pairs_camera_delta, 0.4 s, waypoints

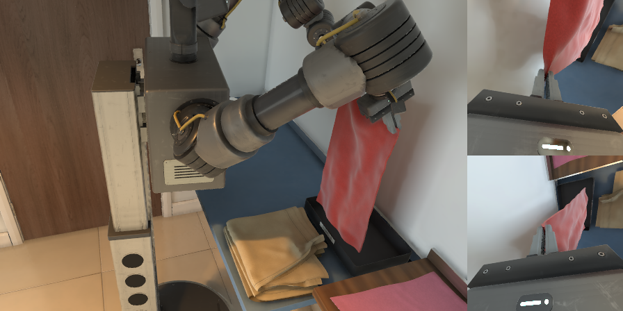R 382 -70 927, 47 61 63, -82 57 5, 4. L 313 -185 1093, 47 62 63, -82 57 6, 6. Base. Camera 924, 5 -83 -56

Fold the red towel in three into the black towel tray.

R: position x=-2 y=+19 z=+10 rotation rx=-0.2 ry=-0.1 rz=+0.1 grip=-4 | L: position x=-2 y=+19 z=+8 rotation rx=-0.4 ry=+0.2 rz=-0.3 grip=+1 | base forward=+0 left=+0 turn_left=+0.0
